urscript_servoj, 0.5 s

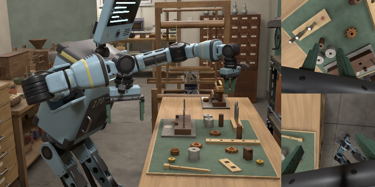R joints 145 67 -98 113 -73 101 -81, 431 -350 263, 0 1 -100, -79 -61 -1, 110. L joints 134 35 -107 52 105 -94 -11, 645 369 228, 0 1 -100, -43 -90 0, 36. Torso joints 401. Base. Camera 1067 -1459 671, -44 86 -24, 89 45 -3
servoj([2.5289, 1.1769, -1.7130, 1.9739, -1.2756, 1.7712, -1.4083]) # right
rq_move(0) # right
servoj([2.3458, 0.6179, -1.8597, 0.9110, 1.8275, -1.6372, -0.1843]) # left
rq_move(172) # left
set_torso([0.401])
set_base([0.000, 0.000, 0.0000])

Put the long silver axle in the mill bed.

servoj([2.5282, 1.1773, -1.7136, 1.9721, -1.2766, 1.7709, -1.4106]) # right
servoj([2.3451, 0.6153, -1.8595, 0.9079, 1.8278, -1.6376, -0.1849]) # left
set_base([0.002, 0.074, -0.0311])
